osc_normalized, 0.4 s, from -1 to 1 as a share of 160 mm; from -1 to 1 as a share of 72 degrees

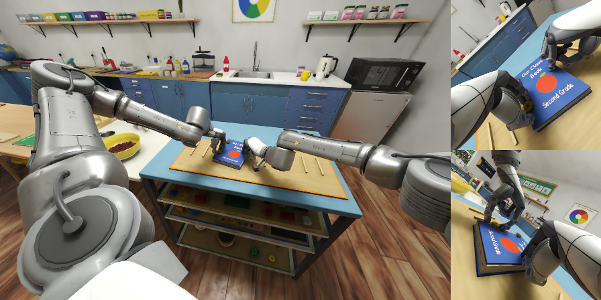R 632 349 40, 23 50 -83, 35 76 55, 0, tips 22 48 87, 18 56 136, 6 47 81, -11 36 72. L 560 450 49, -2 0 -100, -99 -13 2, 30, tips 15 -28 134, 25 -73 136, 7 -74 135, -11 -44 71. Base. Camera 121 57 489, 63 50 -59, 62 -78 0

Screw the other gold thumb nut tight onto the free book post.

[0.000, 0.000, 0.000, 0.000, 0.000, 0.000, 1.00, 0.000, 0.000, 0.000, 0.000, 0.000, 0.000, 0.000, 0.000, 0.000, 0.000, 0.000, 0.000, 0.006, -0.003, 0.003, 0.005, -0.002, 0.642, 0.43, 0.000, 0.000, 0.000, 0.000, 0.000, 0.000, 0.000, 0.000, 0.000, 0.000, 0.000, 0.000, 0.000, 0.000, 0.000]
